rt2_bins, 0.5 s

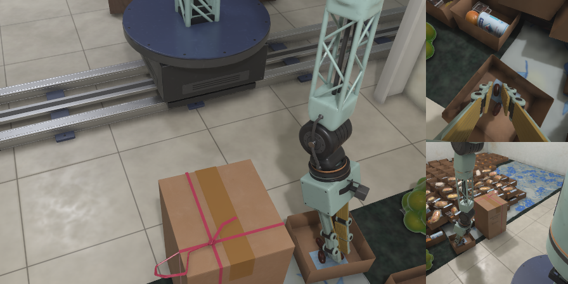R 824 65 38, 35 13 -93, 35 -94 0, 25. Camera 1204 -461 977, -64 29 -72, 38 92 3

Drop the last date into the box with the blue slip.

0 118 124 157 128 128 128 219
